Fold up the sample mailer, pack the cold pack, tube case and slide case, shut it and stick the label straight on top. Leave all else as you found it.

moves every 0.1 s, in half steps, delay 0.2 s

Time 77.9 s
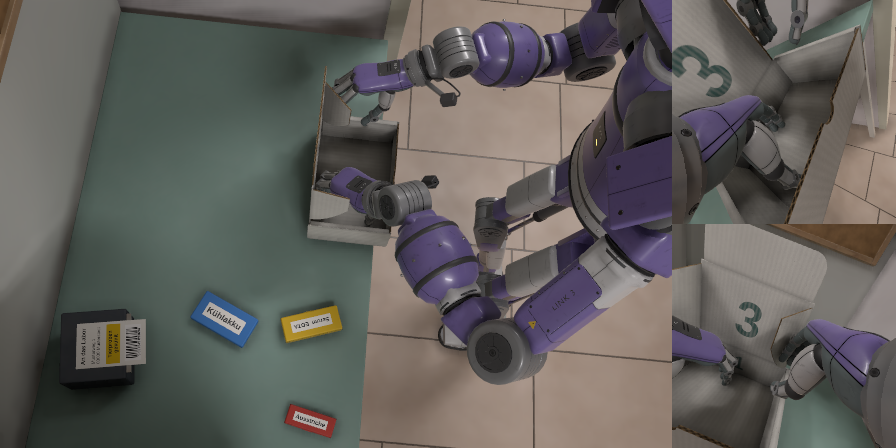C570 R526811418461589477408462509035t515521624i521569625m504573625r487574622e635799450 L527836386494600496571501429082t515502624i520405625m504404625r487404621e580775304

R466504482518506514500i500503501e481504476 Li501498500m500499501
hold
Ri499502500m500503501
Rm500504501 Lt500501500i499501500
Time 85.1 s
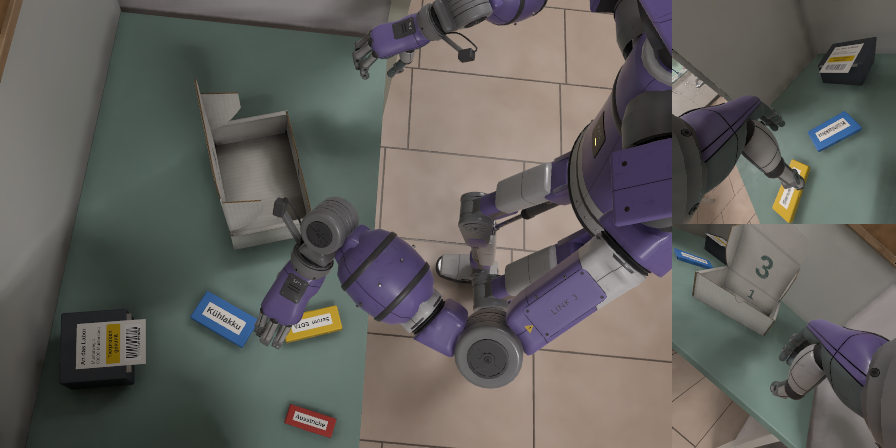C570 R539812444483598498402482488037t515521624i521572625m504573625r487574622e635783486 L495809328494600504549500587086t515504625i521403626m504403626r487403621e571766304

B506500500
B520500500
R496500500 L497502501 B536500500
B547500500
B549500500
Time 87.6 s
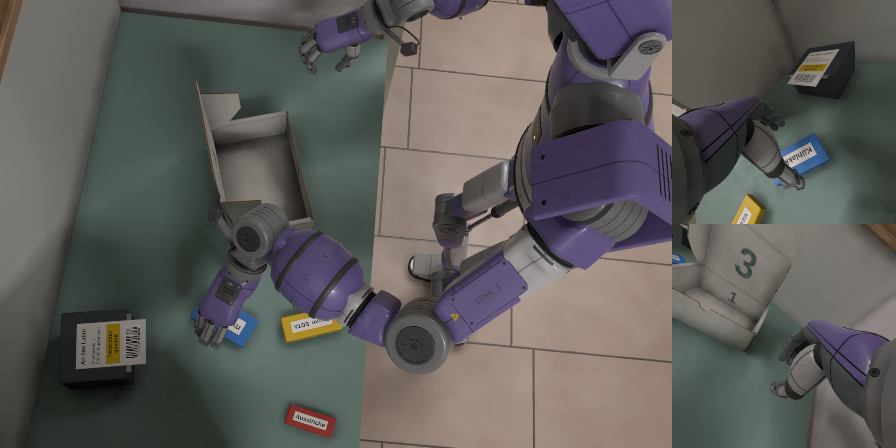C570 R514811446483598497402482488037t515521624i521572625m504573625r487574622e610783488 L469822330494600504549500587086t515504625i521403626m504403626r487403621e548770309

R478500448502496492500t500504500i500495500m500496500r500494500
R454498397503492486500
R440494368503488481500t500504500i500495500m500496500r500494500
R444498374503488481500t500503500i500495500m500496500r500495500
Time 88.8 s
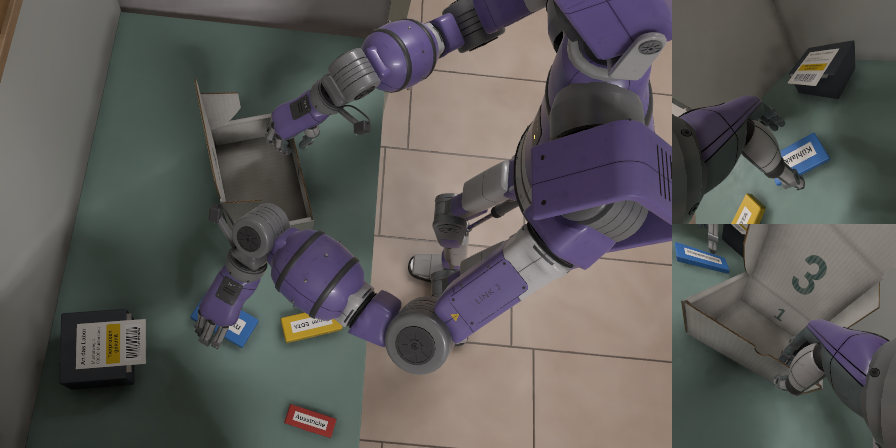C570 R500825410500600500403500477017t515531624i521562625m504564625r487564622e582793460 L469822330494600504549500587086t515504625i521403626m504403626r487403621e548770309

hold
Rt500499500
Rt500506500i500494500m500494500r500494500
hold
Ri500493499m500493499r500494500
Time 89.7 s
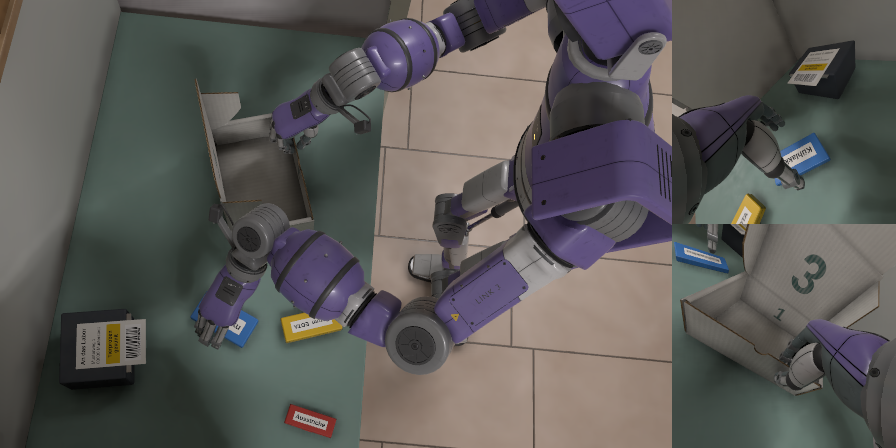C570 R500825410500600500403500477003t515537624i521555625m504555625r487556622e582793461 L469822330494600504549500587086t515504625i521403626m504403626r487403621e548770309

Rt500504498i500498498m500499499r500499499
Rt501509496i499496497m500498498r500499500
Rt501512495i499495497
R505500498500506500500t501511496i499495498r501498499
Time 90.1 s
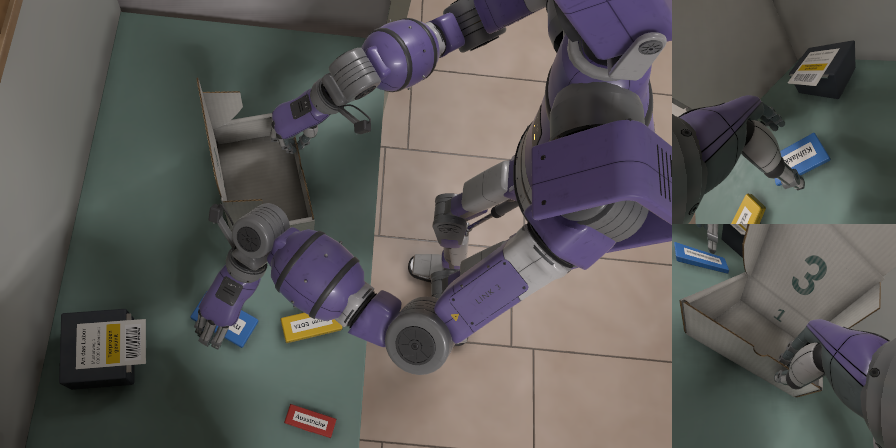C570 R500825410500600500403500477000t515538624i521553625m504553625r487553622e582793461 L469822330494600504549500587086t515504625i521403626m504403626r487403621e548770309

R514500494500516500500t501510497m500497499r501497499
R522498489500526500500t501509497
R524498488500528500500r500498499
R524500488500528500500e516510474
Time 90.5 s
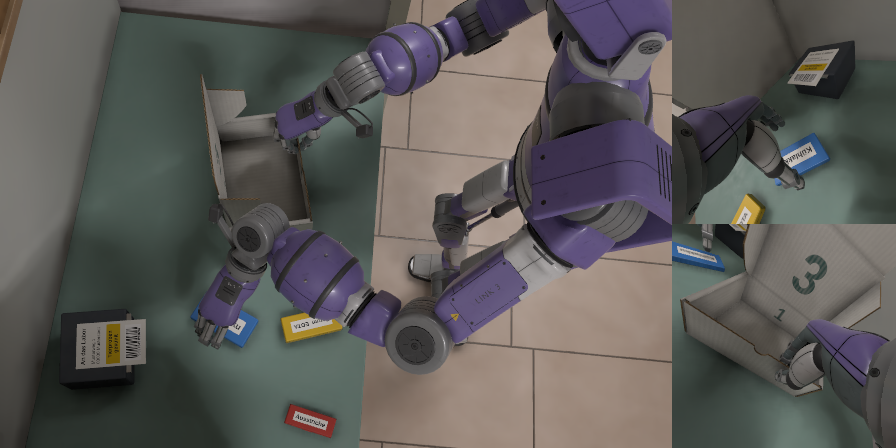C570 R502825410500600500401500485000t515539624i520553625m504553625r488553622e584794459 L469822330494600504549500587086t515504625i521403626m504403626r487403621e548770309

R524500485500530500500e508506484
R519500490500524500500e502502492
Re499500497
hold
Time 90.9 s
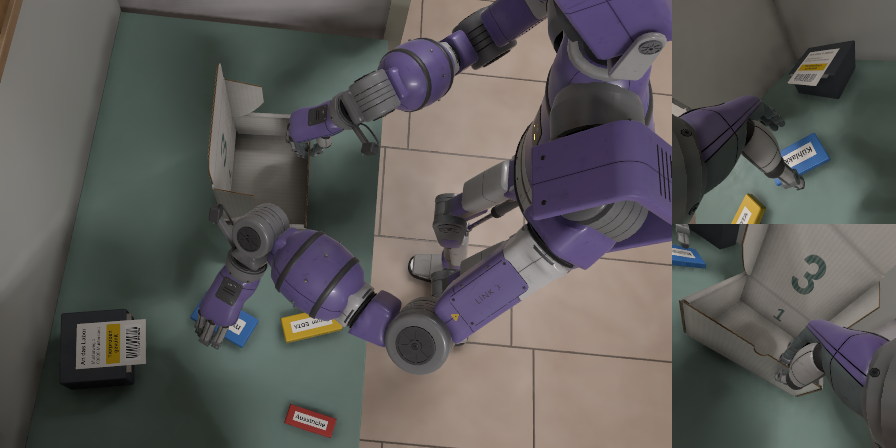C570 R507825407500600500400500506000t515539624i520553625m504553625r487553622e587796454 L469822330494600504549500587086t515504625i521403626m504403626r487403621e548770309

R500500500
hold
Rt500505498i500497499m500499499r500499500 L498518499
Rt500499500i500499500m500499500r500501500 L497550501500498500500
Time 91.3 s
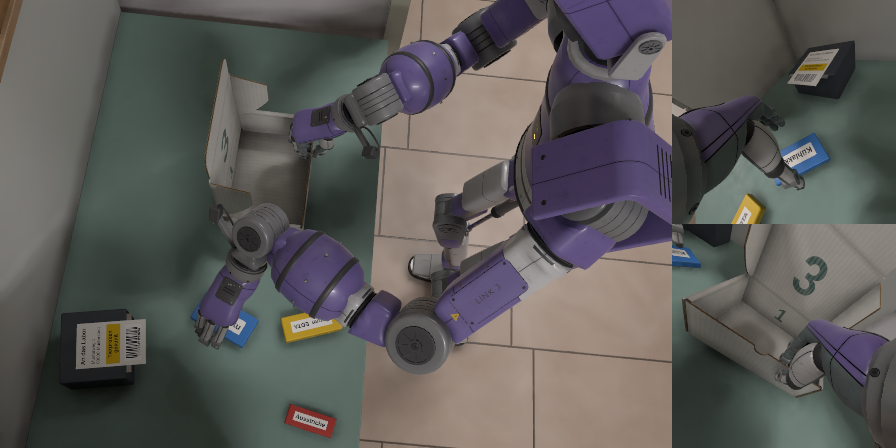C570 R508825407500600500400500508000t515539624i520553625m504553625r487553622e587796454 L469822330494600504549500587086t515504625i521403626m504403626r487403621e548770309

Ri500501500m500501500 L497568501
Rt500499500i500502500m500502500r500502500 L497562501
Rt500498500i500503500m500503500r500503500 L500540500e499506511
Rt500497500i500503500m500503500r500503500 L502520501
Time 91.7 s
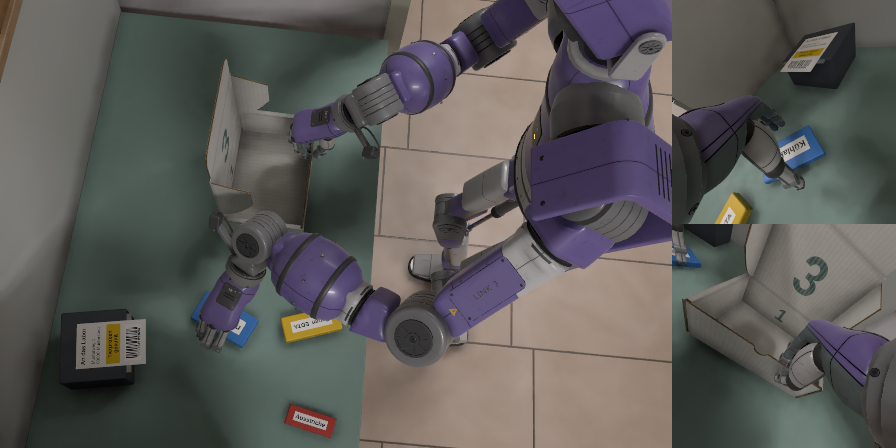C570 R508825407500600500400500508002t515537624i521554625m504554625r487553622e587796454 L468832330494600504548500588086t515504625i521403626m504403626r487403621e548773312

Rt500492500i500509500m500510500r500508499
Rt500488500i500513500m500514500r500514500
Lm499500500
Ri500507500r500508500
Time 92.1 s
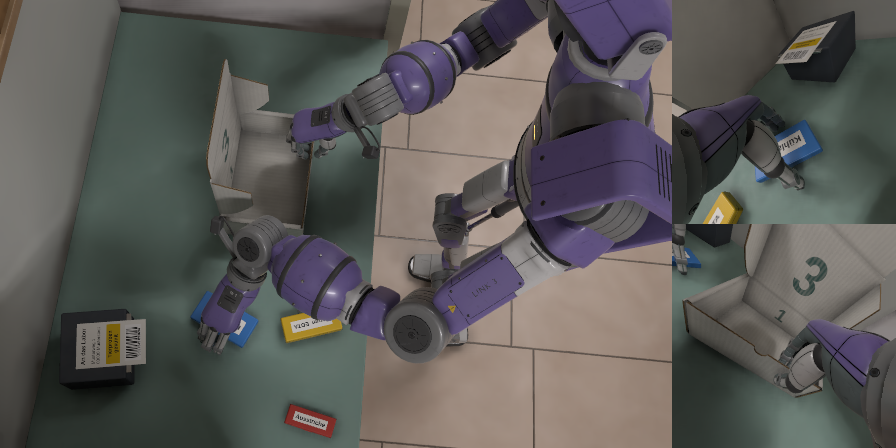C570 R508824407500600500400500508014t515532624i521560625m504561625r487560621e587796453 L468836330494600503548500588086t515504625i521403626m504403626r487403621e548773313

hold
L500500500t500499500m500502500r500503500
Lt500493500i500506500m500507500r500509500
Lt500489500i500510500m500512500r500513500
Lt500490500m500512500r500513500
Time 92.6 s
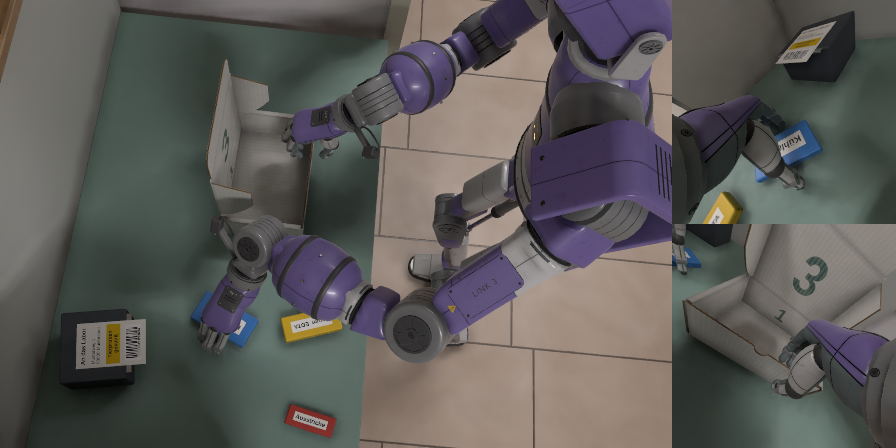C570 R508825407500600500400500508031t515524624i521570625m504570625r487570621e587796453 L468836330494600503548500588086t515504625i521403626m504403625r487403621e548773313

Lt500490500i501509500m500512500r500506500
Lt500490500i501509500m500505500r500505500
Li500508500m500505500r500504500
Lt500503500i500503500m500501500
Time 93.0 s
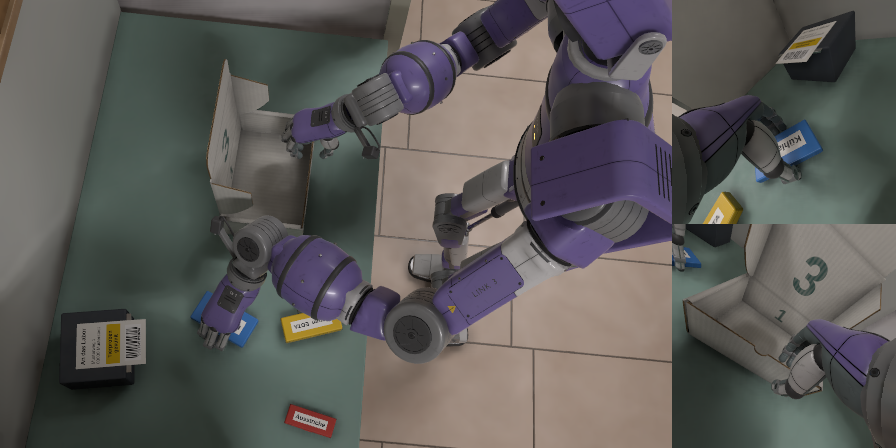C570 R508825407500600500400500508031t515524624i521570625m504570625r487570621e587796453 L468836330494600503548500588062t515492625i521414626m504416625r487417621e548773313

Lt500499500i500500499r501500500
Lt500492499i500503499m500502499r501500500
Lt500485498i500506499m500504499r500502500
Li500507499
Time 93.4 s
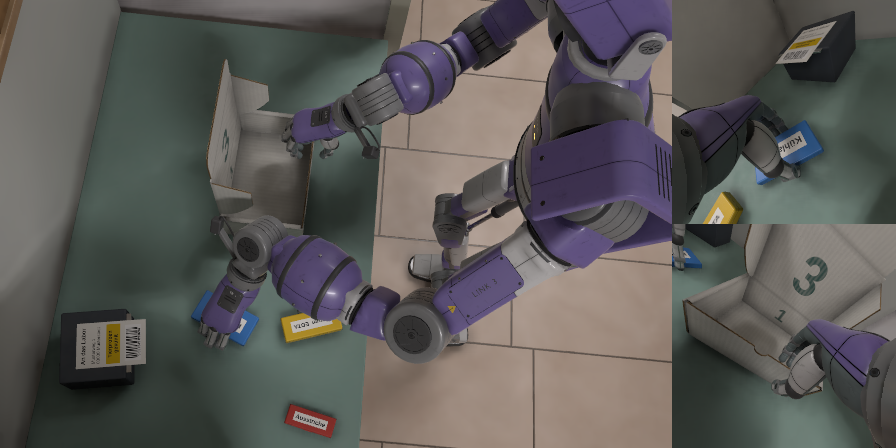C570 R508824407500600500400500508031t515524624i521570625m504570625r487570621e587796453 L468836330494600503548500588057t515491625i521419626m504419625r487420621e548773313

R500496500 L500498500t500486498i500510499m500507499
R501464503 L500492500
R502428513499498502500 L500482500
R511436544500492504500 L502452501500504500500t500485498i499508499r500503500
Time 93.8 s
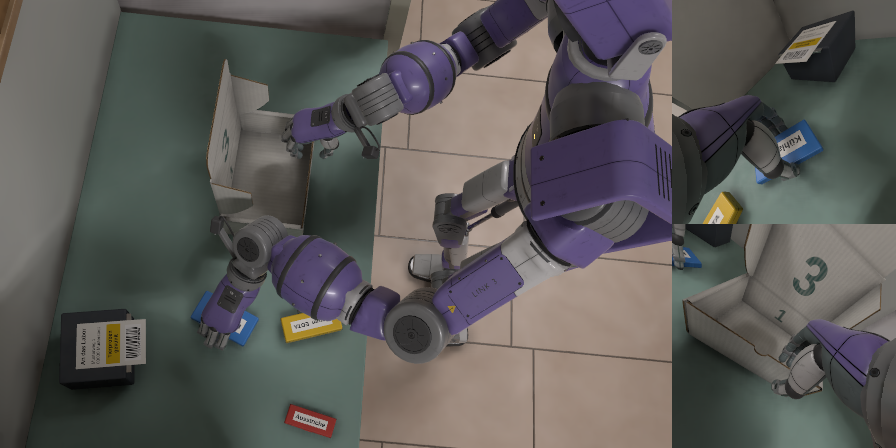C570 R508824407500600500400500508031t515524624i521570625m504570625r487570621e587796453 L468836330494600504548500588053t516488624i521420625m504420625r487420622e548773313

R520466578502486510500 L508420506500510500500
R525488599501484512500e556478606 L520410517500524500500
R527494604501482512500e564466615 L534418526498538499500
R525496603499482511500e570454613 L543430529499546497500
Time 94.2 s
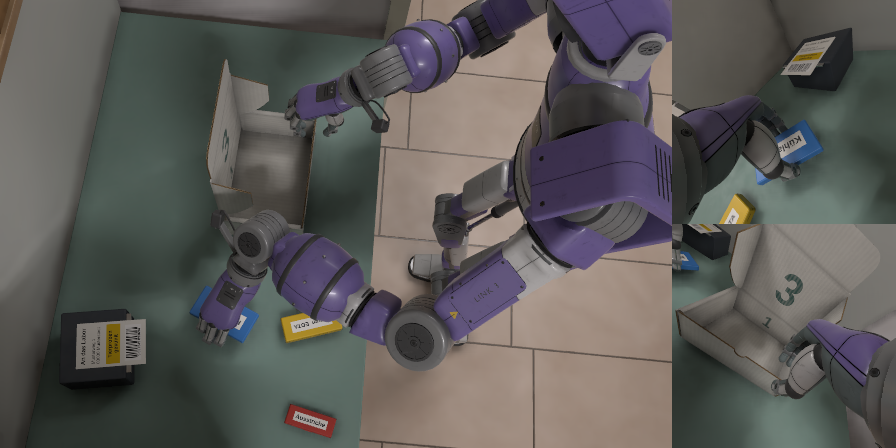C570 R510813415496600500400496503031t515524624i521570625m504570625r487570621e588794461 L469826331494600504551500586053t516489624i521420625m504420625r487421622e549771309

R524494593499484511500e569446601 L543440529501546498500
R515494562500490509500 L528460519500532500500
R506498523
L499500502501502498500
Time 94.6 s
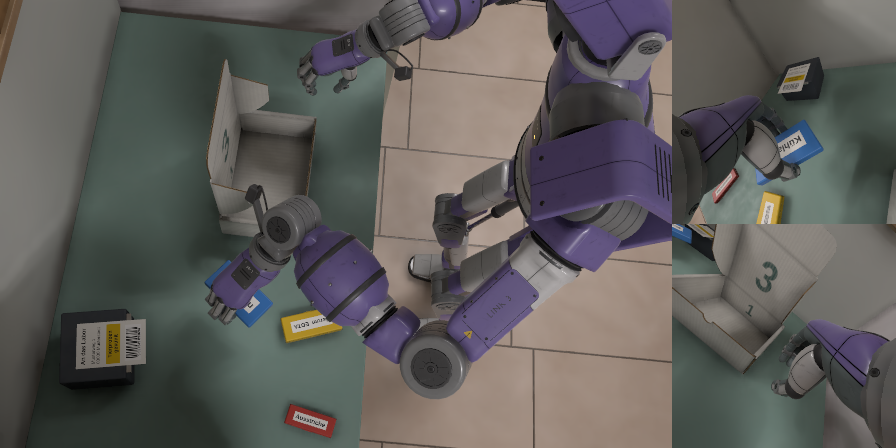C570 R514811437488599498401488490031t515524624i521570625m504570625r487570621e602785485 L477811337495600505574500567053t516489624i521421625m504421625r487421622e553767298

hold
L501500503500502500500
L519500515500522500500
L539500529500546500500t499484499r501503499e526484464
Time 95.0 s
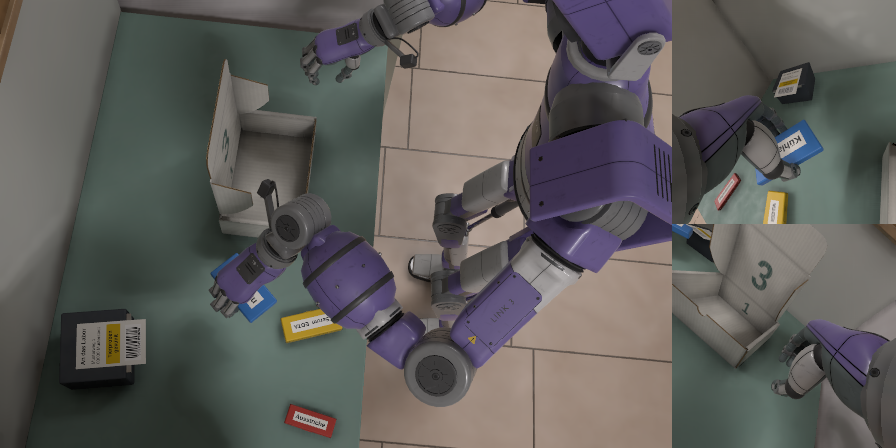C570 R515811439486599498402486489031t515524624i521570625m504570625r487570621e605783488 L478809338496600505578500563053t516489624i521421625m504421625r487421622e553766297

L549500539500558500500e529478457
L554500544500558500500
L569502563500552509500
L579500582497542519500
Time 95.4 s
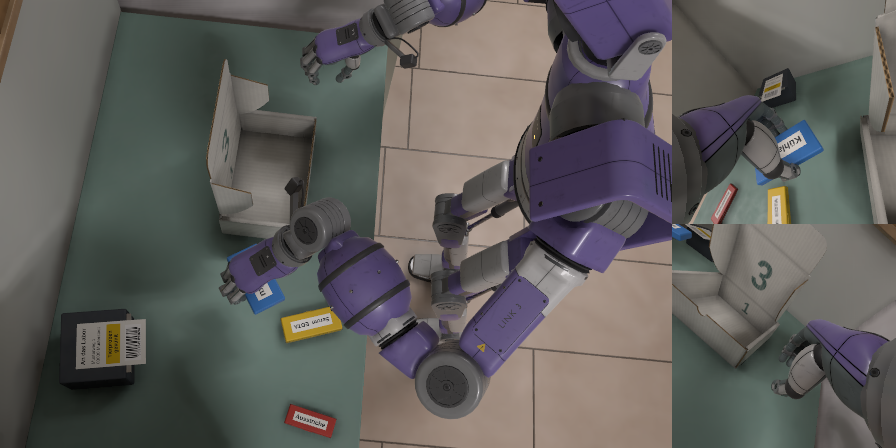C570 R515811439486599498402486489031t515524624i521570625m504570625r487570621e605783488 L485809343497600506592501540053t515489624i521421625m504421625r488421621e558763291

L570500600497532519500
L551498614500530513500e487542547
L526500624501526507500e466542570
L504502626501522503500e453540586
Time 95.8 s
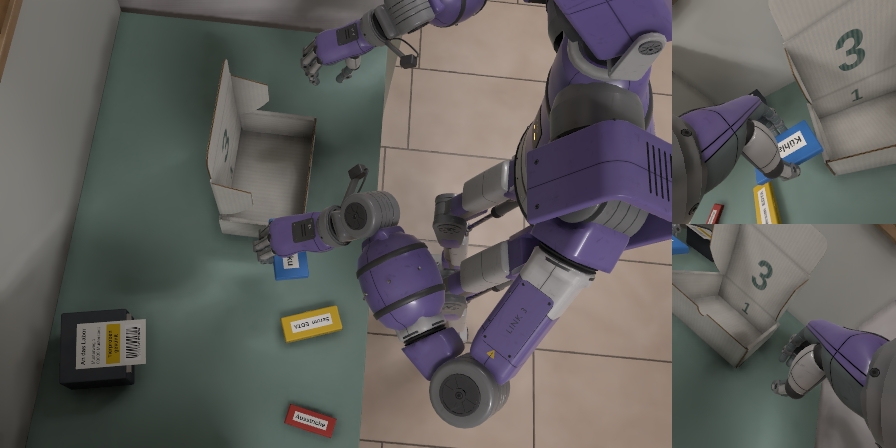C570 R515811439486599498402486489031t515524624i521570625m504570625r487570621e605783488 L499809359489599506599511509053t515489625i521421625m504421625r488421621e563766290

L480504620499516497500e447532597
L461510615501512494500e445522605
L441532587500506487500e452508592
L433566555499502477500
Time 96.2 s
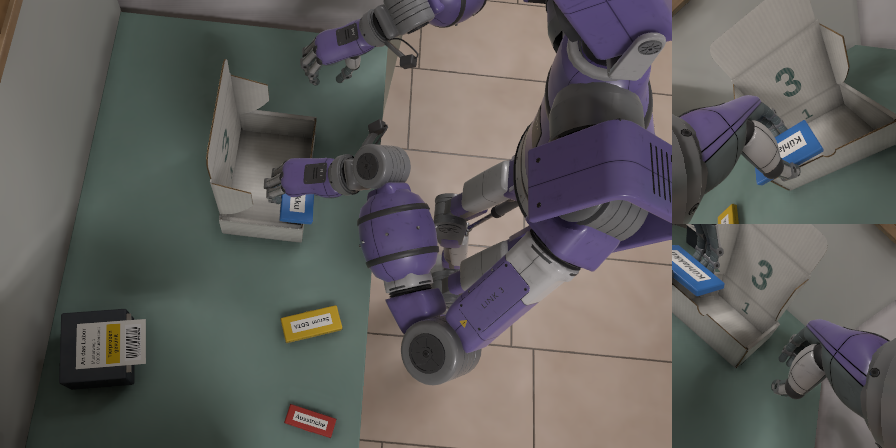C570 R515811439486599498402486489031t515524624i521570625m504570625r487570621e605783488 L501809385487599507599513492053t515489625i521421625m504421625r488421621e554775307

L451596524499500481500
L479612505500498491500
L500590496
L500546496
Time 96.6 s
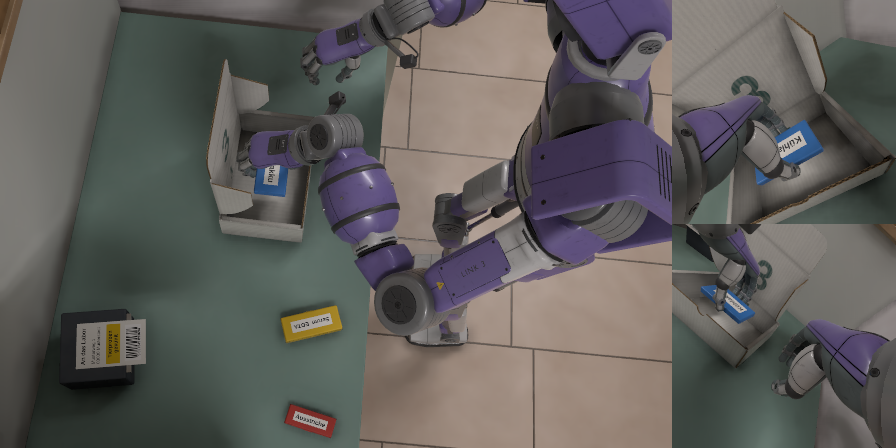C570 R515811440486599498402486489031t515524624i521570625m504570625r487570621e605783488 L489822399500600507599501489053t515489625i521421625m504421625r488421621e546777324

L499520497500500500500
hold
hold
hold
